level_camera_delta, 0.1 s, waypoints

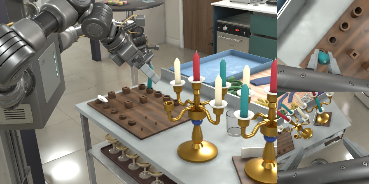R -2 364 1025, 56 78 28, 35 8 -93, 110. L 20 745 2062, 28 96 -4, -46 9 -88, 24. Camera 889, -3 39 92, 100 7 0

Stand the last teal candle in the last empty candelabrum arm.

R499500499 L501443500500500500477
